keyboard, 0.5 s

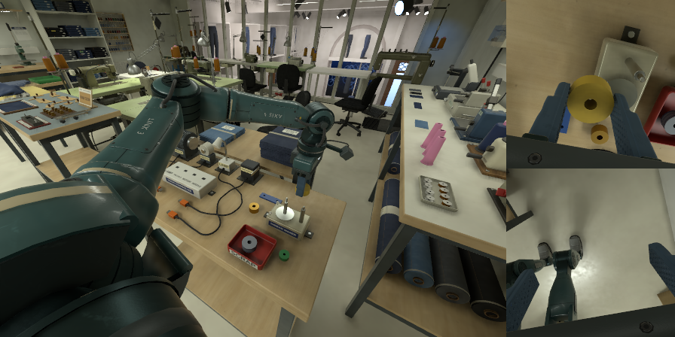R 481 320 -51, 0 100 0, 74 0 -67, 110. L 145 374 439, -1 100 1, -53 0 -85, 41. Base. Head 42 35. Camera 501, 0 57 82, 100 0 0

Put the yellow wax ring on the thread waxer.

L> a41 r4 s23 x5
